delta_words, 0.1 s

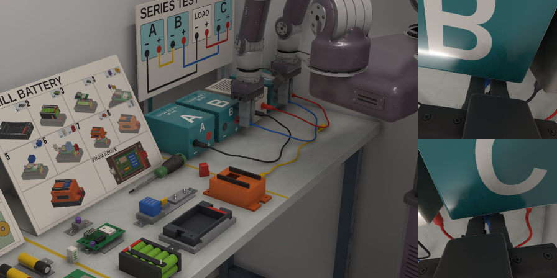R 237 695 1876, 0 100 -1, 57 0 82, 12. L 112 697 1701, 0 100 -1, 57 1 82, 12. Base. Camera 744, 0 40 91, 100 -1 0

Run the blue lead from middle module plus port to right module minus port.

R left 8 away 6 tipaway 0 close 12 L left 8 away 6 tipaway 0 close 12 B500500500
